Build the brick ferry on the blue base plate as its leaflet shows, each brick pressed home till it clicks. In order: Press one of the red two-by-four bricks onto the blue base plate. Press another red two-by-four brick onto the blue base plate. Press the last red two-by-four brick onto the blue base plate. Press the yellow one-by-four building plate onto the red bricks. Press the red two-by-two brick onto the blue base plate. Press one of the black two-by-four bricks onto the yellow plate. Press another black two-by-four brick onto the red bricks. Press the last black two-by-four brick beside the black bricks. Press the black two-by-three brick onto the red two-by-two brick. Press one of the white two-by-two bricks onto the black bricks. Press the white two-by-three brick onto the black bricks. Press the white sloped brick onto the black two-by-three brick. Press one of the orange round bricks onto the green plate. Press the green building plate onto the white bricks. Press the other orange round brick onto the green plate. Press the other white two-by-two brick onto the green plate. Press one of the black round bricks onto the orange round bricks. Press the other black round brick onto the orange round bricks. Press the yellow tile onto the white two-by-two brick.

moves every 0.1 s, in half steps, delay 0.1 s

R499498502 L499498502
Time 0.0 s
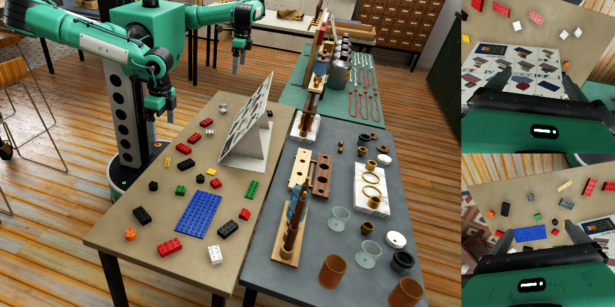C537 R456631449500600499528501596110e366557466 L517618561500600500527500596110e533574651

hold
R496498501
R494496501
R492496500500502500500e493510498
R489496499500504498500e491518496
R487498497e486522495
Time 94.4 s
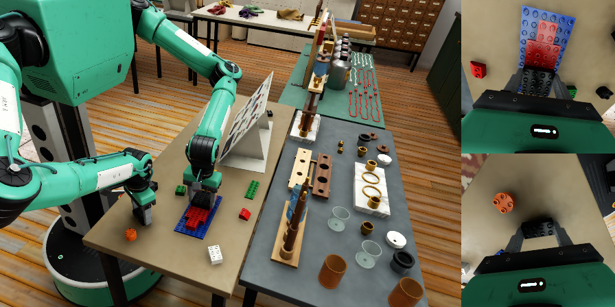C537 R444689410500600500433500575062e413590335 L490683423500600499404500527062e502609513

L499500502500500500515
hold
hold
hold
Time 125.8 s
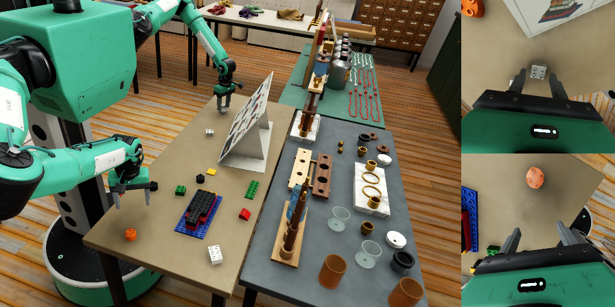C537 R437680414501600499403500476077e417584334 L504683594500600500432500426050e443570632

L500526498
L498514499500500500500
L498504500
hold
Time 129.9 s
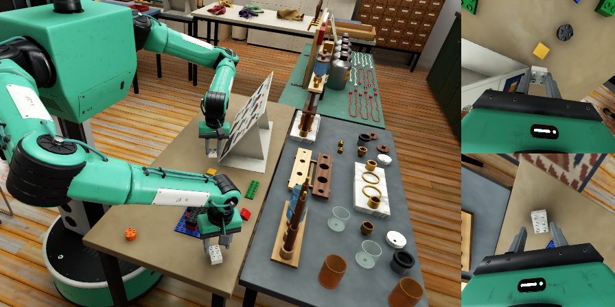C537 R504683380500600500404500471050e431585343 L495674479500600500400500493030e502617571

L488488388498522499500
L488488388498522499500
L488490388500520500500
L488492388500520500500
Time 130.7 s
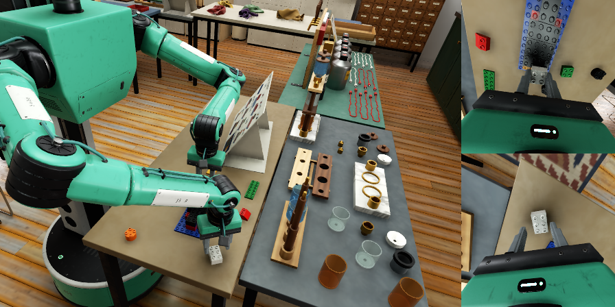C537 R504683379500600500404500471050e431585343 L492671435500600500402500521030e507619524

L498520486498504500500
hold
hold
hold
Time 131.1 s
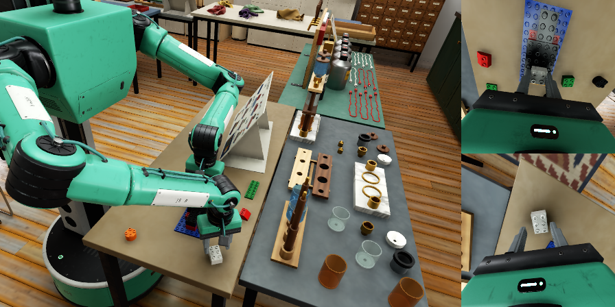C537 R504683379500600500404500471050e431585343 L492675427499600500404500527030e506620519

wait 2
L499498504
hold
L499498504
hold
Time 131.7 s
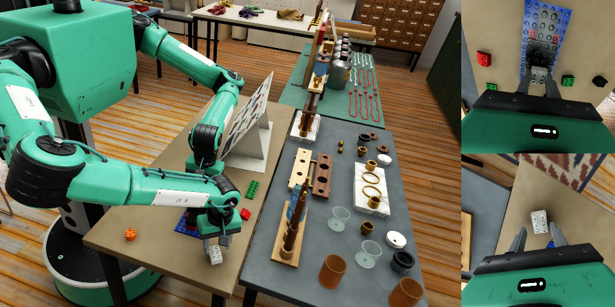C537 R504683379500600500404500471050e431585343 L492675427499600499404500527030e506620519

hold
R495500495 L500504500502502500500
R493506489501502498500 L500508498
R494516491 L498508499500502498500
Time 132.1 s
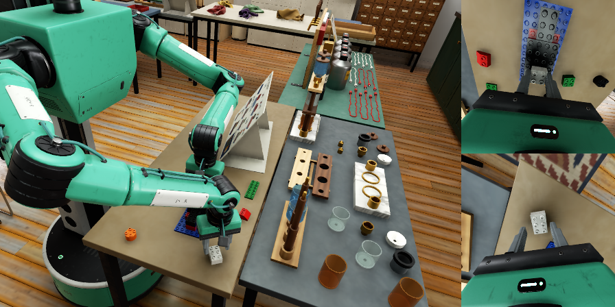C537 R504684379500600500404500471050e430585343 L492676427499600500404499528030e506620519

R495522497 L498504500
R499518502 L499502504
R501512504500500500460 L499502504
R499504502500500500460 L499502502
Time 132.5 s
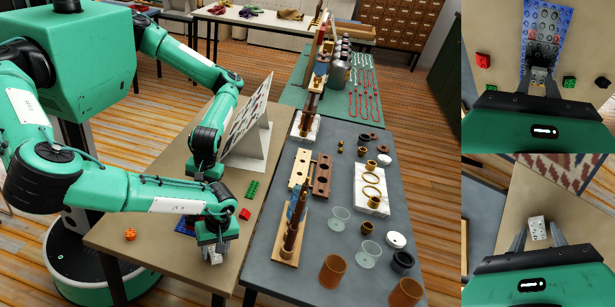C537 R503688378501600500404501472049e429588342 L492677427500600500404500528030e505620519

R499500502500500500462
R498498500
L498502500
L499502502
L499504502
L499508502
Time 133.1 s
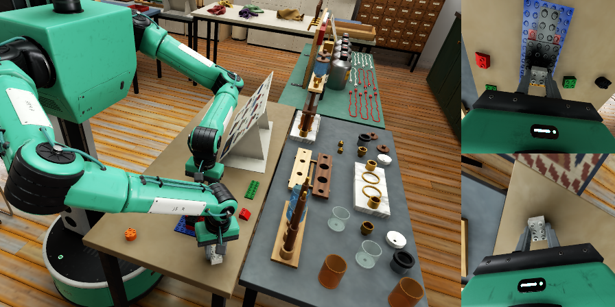C537 R503688378501600501404501472030e430589343 L492677427500600500404500528030e505620519

L499514502
L499520502
L499520502
hold
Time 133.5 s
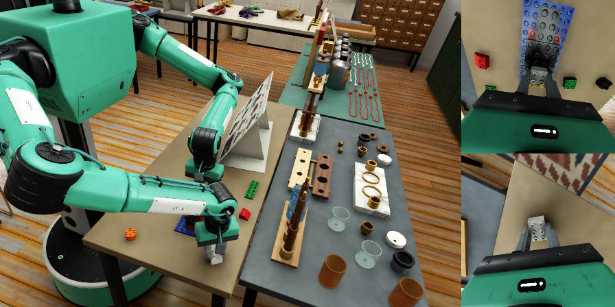C537 R503688378501600501404501472030e430589343 L492678427500600500404500528030e505621519

hold
L499512502
L499504502
L499502502
hold
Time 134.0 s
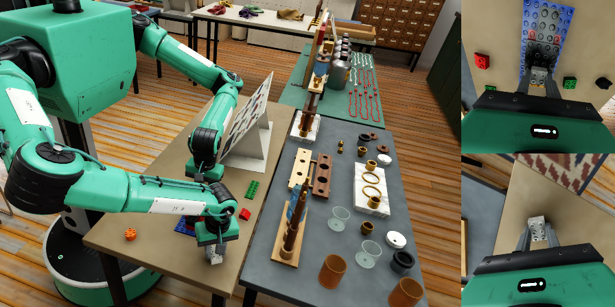C537 R503688378501600501404501472030e430589343 L492678427500600500404500528030e505621519

hold
L499502502500500500515
hold
hold
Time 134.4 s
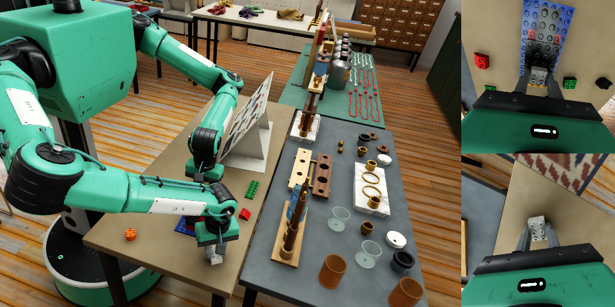C537 R503688378501600501404501472030e429589343 L492678427500600500404500528045e505621519

hold
L499488502
L499470502
L501462512500492500505
L502470532500476500500
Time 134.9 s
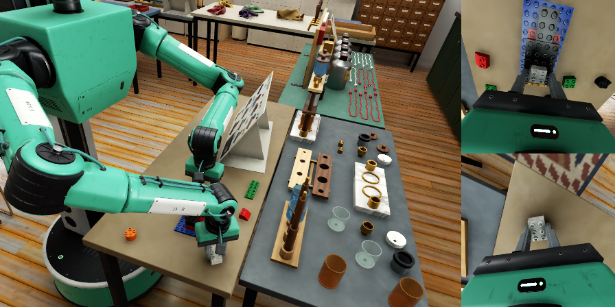C537 R503688377501600501404501472030e429589343 L492676427500600500404500528045e506620519

R499492502 L503484553500466500500
R499480502 L503492561500462500500
R494464518498508500500 L503496561500460500500
R483450548500522500500e504468501 L503500561500460500500
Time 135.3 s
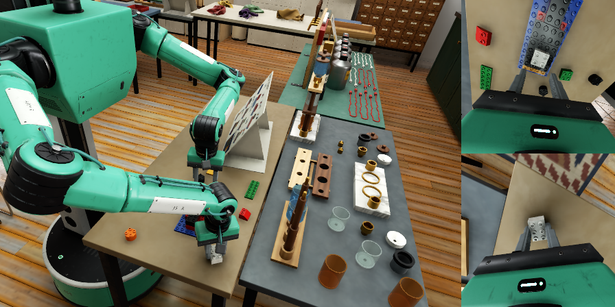C537 R503687378501600501404501472030e429588342 L492672436500600500400500508050e507620527

R472444575500532500500 L503502561500462500500
R467446591500536500500 L504500563500462500500
R465450598500538502500 L504500563500462500500
R465452598500538502500 L503502561500462502500
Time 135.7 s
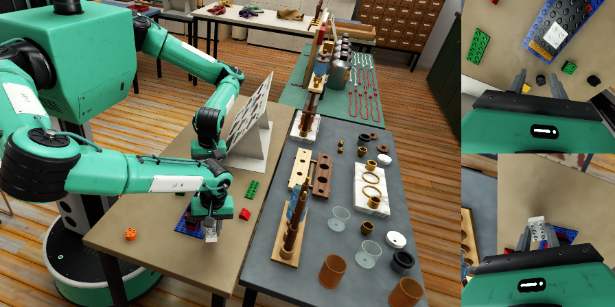C537 R499677391501600500400501491030e430581343 L493672449501600499402500479050e507622540

R464456594500536502500e526478522 L505502559500462502500
R465462589500534500500e532476529 L503502559500462500500
R471480573500528500500 L503502559500462500500
R480504551500520500500 L503504561500460500500
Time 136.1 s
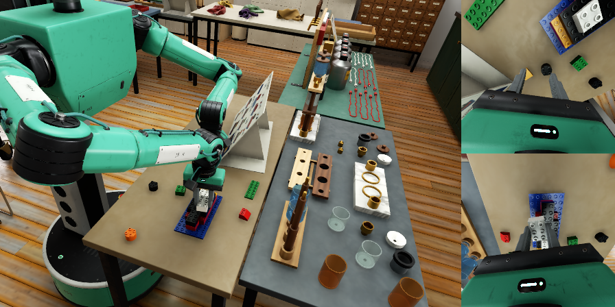C537 R492668408501600500401501515030e435575347 L494672460500600499410500456050e504622553

R490514525500512502500 L505502559502462500500
L503502559502462500500
R496502501502502500500 L503500559500462500500
L503500559500462500500
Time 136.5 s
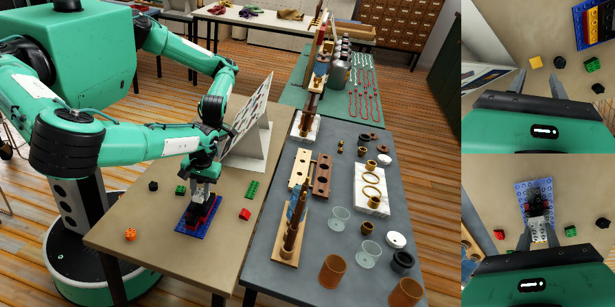C537 R489669417500600500404500527030e438576350 L495673472500600500426500433050e501623566

R498498500 L503502559500462502500
L503502561500462502500
L503502559500462500500
L503500559502460500500
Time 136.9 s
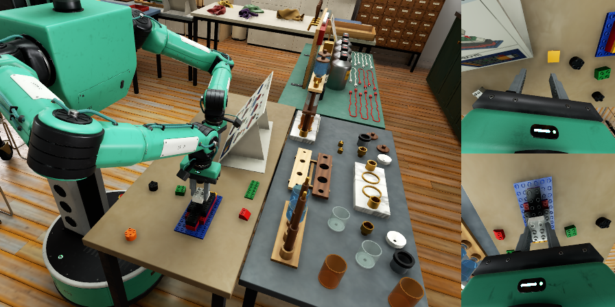C537 R489669417500600501404500528030e438577349 L495674486500600499450499413050e496622579

L503500559502462500500
L503502559500462500500
L503502559500462500500
L503502559500462500500
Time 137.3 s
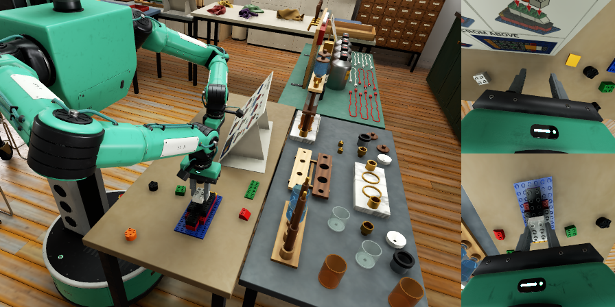C537 R489669417500600501404500528030e438577349 L496674499501600500476500403050e489619591

L505500559500462500500
L503500559500460500500
L503500559500460500500
L503502559500462502500
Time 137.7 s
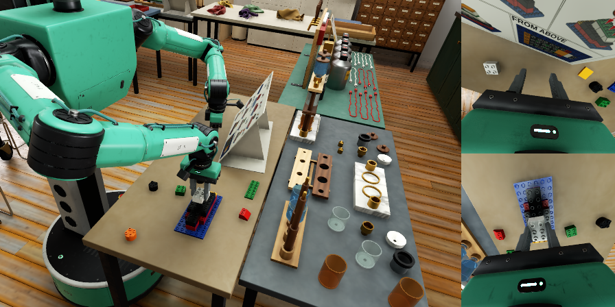C537 R489669417500600501404500528030e438577349 L497675511501600499504499400050e482614602

L503502559500462502500
L505500559502462500500
L503500559502462500500
L503500559500462500500
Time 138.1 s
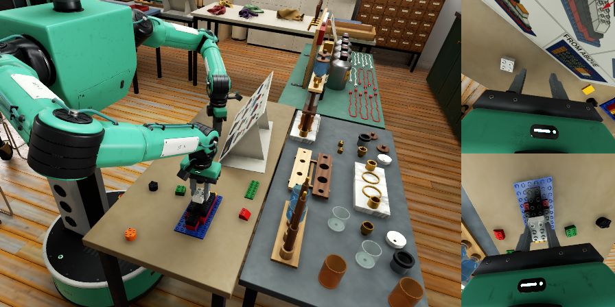C537 R489669417500600501404500528030e438577349 L498675524500600500532500405050e475607612

L503502559500460500500
L503500559500462500500
L503500559500462500500
L503500559500462500500
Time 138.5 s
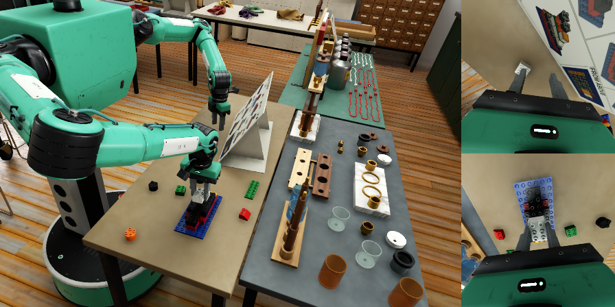C537 R489669417500600501404500528030e438577349 L499676536500600500557500418050e467597620

L503502559500460500500
L503500559500462500500
L503500559500462500500
L503500559502462500500
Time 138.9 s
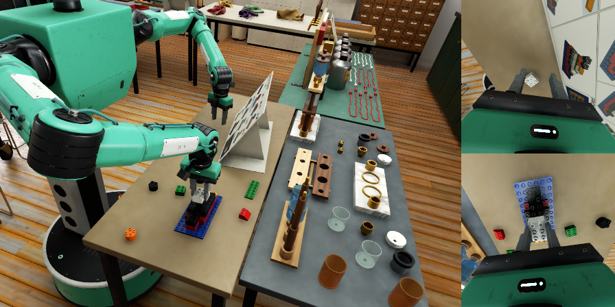C537 R489669417500600501404500528030e438577349 L499676547500600499575499434050e460587626

L503502559502460500500
L503500559500462500500
L503500559500462500500
L503500559500462500500e472470511
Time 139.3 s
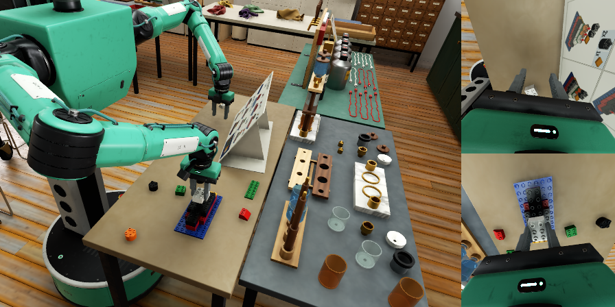C537 R489669417500600501404500528030e438577349 L500677559501600500591499458050e455577629

L503500559500462500500e473472509
L504500557500462500500
L503500559500462502500
L503500559500462500500
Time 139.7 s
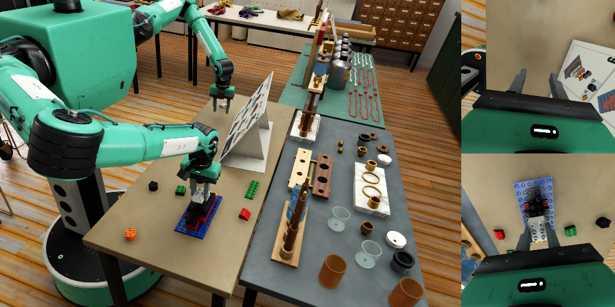C537 R489669417500600501404500528030e437577349 L501677574501600500599499487050e449570630

L503500559500462500500
L501500560500460500500
L503500559500462500500
L503500559500462500500
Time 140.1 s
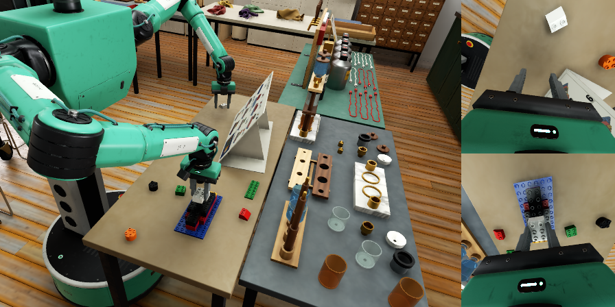C537 R489669417500600501404500528030e437577349 L502678586500600499599500515050e445564631

L503500559500462500500
L502502557502462500500
L503504559502462500500
L503506559500462500500
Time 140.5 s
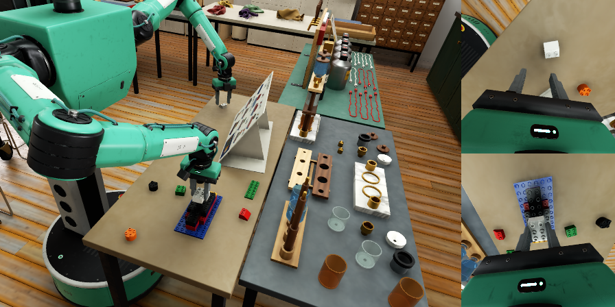C537 R489669417500600501404500528030e437577349 L503678598500600500591500542050e442560631

L501512551500464500500
L499522537500470500500
L499522521500480500500
L499512511500490500500
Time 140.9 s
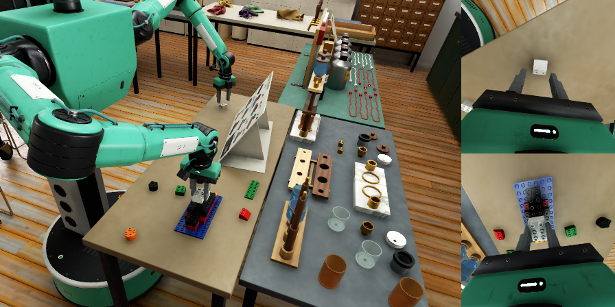C537 R489669417500600501404500528030e437577349 L503681609500600499577500563050e442560631

L499500502
hold
hold
hold
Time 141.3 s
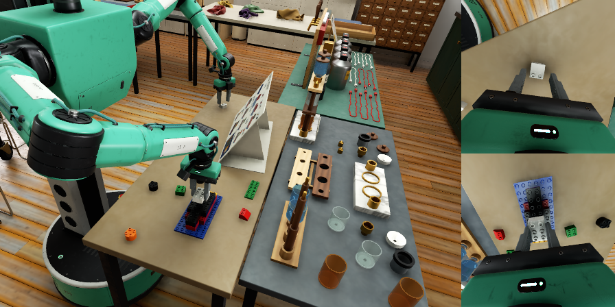C537 R489669417500600501404500528030e437577349 L503683610500600499574500567050e443561631

hold
L499498496
hold
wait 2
R497502495500502498500 L494512501502498500500
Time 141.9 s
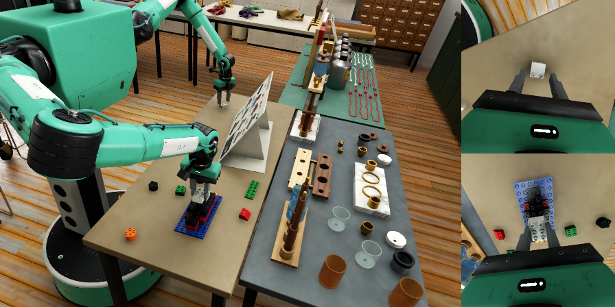C537 R489669417500600501404500528030e437577349 L504683610500600499574500567050e443561631

R494508491500504498500 L492526502
R494520491 L494526500
R497526497500502500500 L498514499500500500460
R498526500 L498504499500500500460
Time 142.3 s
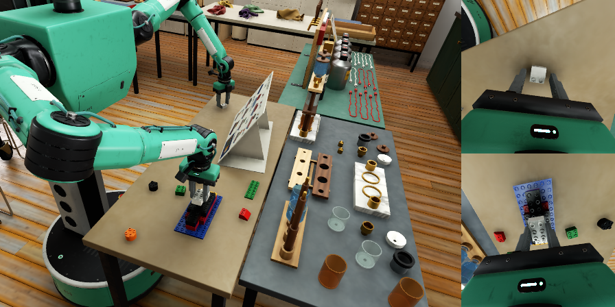C537 R488671416501600500404501529030e437578349 L503687610500600500574500567050e445563631

R499520504 L498500499500500500460
R499512504 L498498499500500500469
R500506502
R498504500
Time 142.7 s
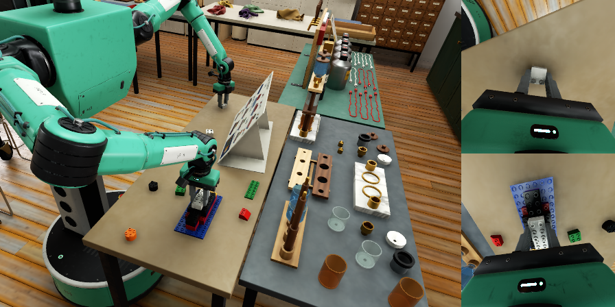C537 R489676417501600500405501530030e438581350 L503688610500600500574500567030e445564631

R498502499
R498502499
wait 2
R496502499
R498502499
R498504499
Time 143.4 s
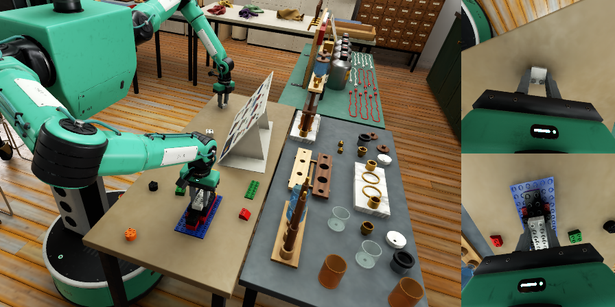C537 R489677417501600500405501530030e438582350 L503688610500600500574500567030e445564631

R498510499
R498518499e505504505
R498522499
R498524499
R498524499
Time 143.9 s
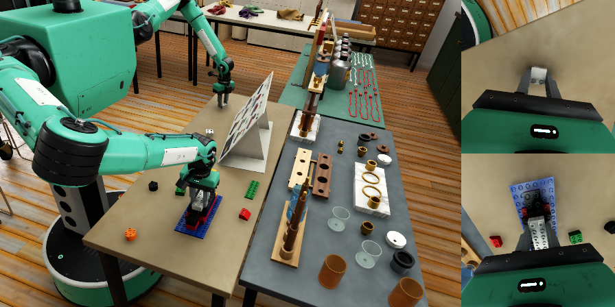C537 R489677417501600500405501530030e438581350 L503688610500600500574500567030e445564631

R498522499
R498512499
R497504497
R498502499
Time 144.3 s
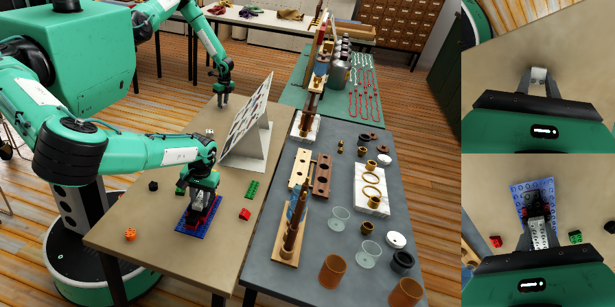C537 R489677417501600501405501530030e438582350 L503688610500600500574500567030e445564631

hold
hold
R498502499500500500515
hold
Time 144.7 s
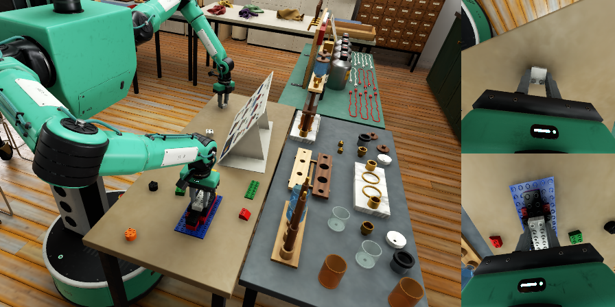C537 R489677417501600501405501530030e438582350 L503688610500600500574500567030e445564631

hold
hold
R496488501 L498492500
R498470499 L498480499
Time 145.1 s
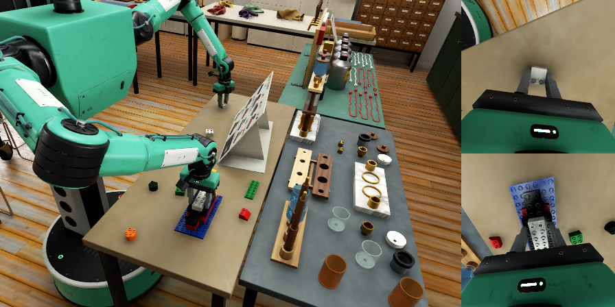C537 R489678417501600500405501530045e438582350 L503688610500600500574500567030e445564631

R480460487 L498472486500508500500
R447460464500502500500 L494470462500524500500
R420468444e432470445 L492476444500534500500e497506503
R409476434500502500500 L491480434500538500500
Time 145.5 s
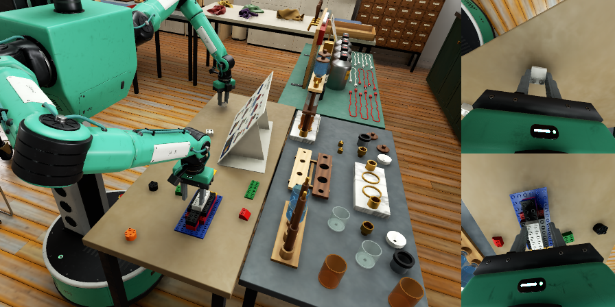C537 R482670412501600500405501530045e433578345 L503683605500600500581500559030e444561631

R405484434500502500500 L491488432500538500500
R405488435 L491494432500540500500
R408488437498502500500 L493492434500538498500
R414488439e400488457 L491492434500538500500
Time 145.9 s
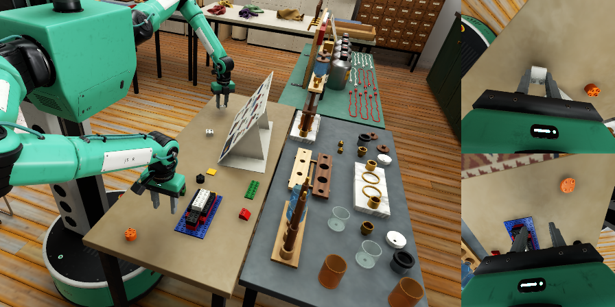C537 R463667398501600500405501531045e414574332 L501681592500600500594500534030e445564631

R425490449500502502500e412492469 L491492432500538500500
R441492461500502502500e426494476 L491492432500538500500
R463494474 L493492434500538500500
R482496488 L493494434500540500500
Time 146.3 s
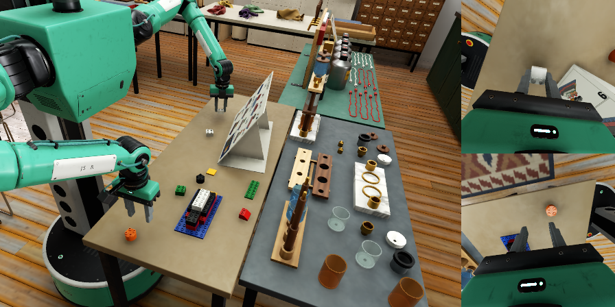C537 R449665389501600500406501533045e395572325 L500680578500600500600500507030e448568630

L491494434498540500500
L491492434498538499500
L491492432500538498500
L493492432500538500500
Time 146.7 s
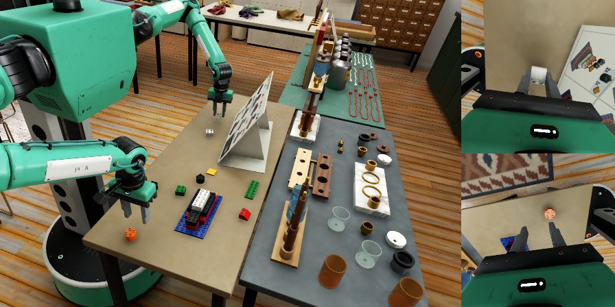C537 R448665388501600500406501533045e392572324 L499679564500600500598500479030e453575629

L491492434500538500500
L491492434500538500500
L491494434500540500500
L493492434500540500500
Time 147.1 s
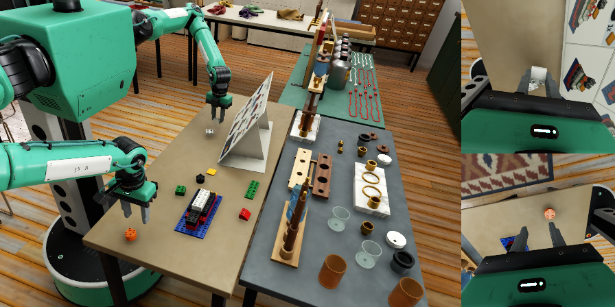C537 R448665388501600500406501533045e392572324 L498677550500600500588500453030e459584626

L491492434500538498500
L491492432500538498500
L491494432500538500500
L491492434500538500500
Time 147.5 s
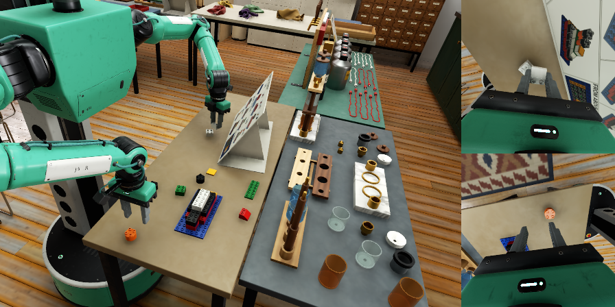C537 R448665388501600500406501533045e392572324 L497676536501600500572500430030e466595621

L491492434500538500500
L491492434498540500500
L491492432498540500500e545542449
L491492432500538498500
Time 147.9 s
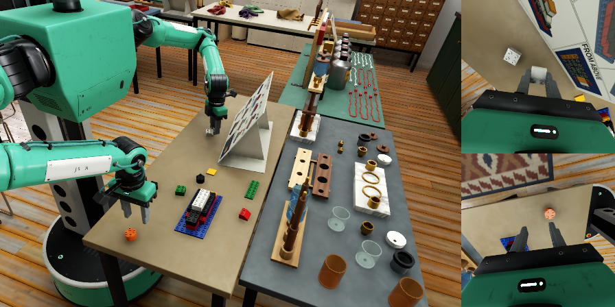C537 R448665388501600500406501533045e392572324 L496675522500600500549500413030e474606613

L491492434500538498500
L491494434500540500500
L491494434500538500500
L491492434500538500500
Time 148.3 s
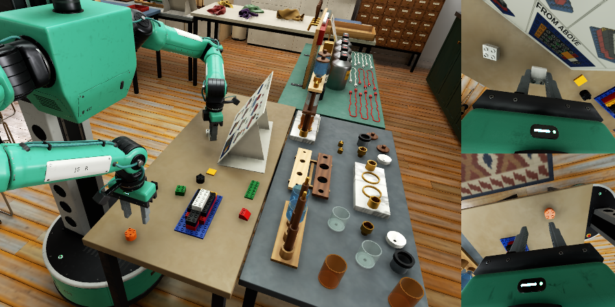C537 R448665388501600500406501533045e392572324 L494674508500600500523500403030e483614602

L492492436500538498500
L491492434500540498500
L491492434500538500500
L491492434500538500500
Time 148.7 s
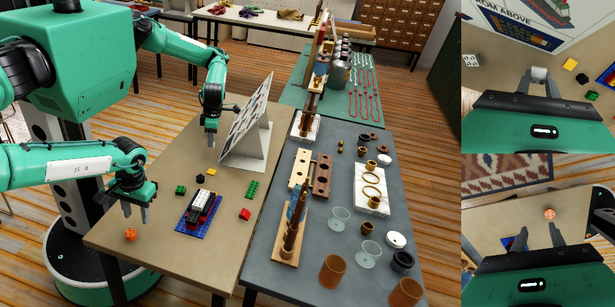C537 R448665388501600500406501533045e392572324 L493673494501600500495500400030e491621588

L492492436498538500500
L492492436498538500500
L492492436500538500500
L491494434500540498500e527500427
